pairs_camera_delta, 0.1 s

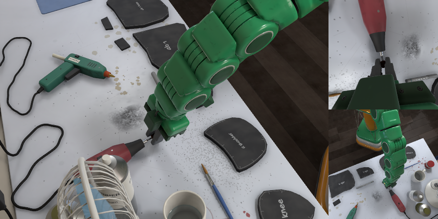R -22 61 881, -27 51 81, -52 -79 33, 13. Camera 1485, -6 -65 -76

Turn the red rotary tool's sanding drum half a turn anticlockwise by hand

position x=+0 y=+0 z=+0 rotation rx=+8.1 ry=-4.0 rz=+2.8 grip=-4
